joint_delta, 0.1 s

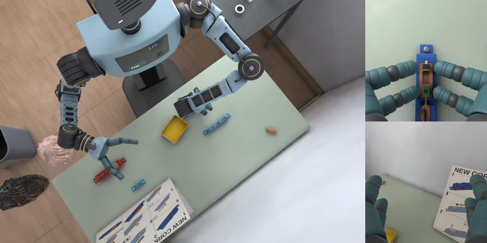R joints -16 23 33 144 -92 60 -124, 424 -221 331, 74 67 -8, 67 -74 4, 112, tips 19 -66 131, 19 66 131, -19 66 131, -19 -66 131. L joints 81 25 -115 114 -102 100 103, 311 173 38, -9 55 -83, 99 16 0, 17, tips 19 17 109, 19 -17 109, -19 -17 109, -19 17 109. Torso joints 690. Base. Camera 503 -39 1221, -12 6 -99, 45 89 0

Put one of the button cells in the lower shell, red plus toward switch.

Rr500500500 L504502503505505504501501t500500500i500500500m500500500r500500500 B500500500
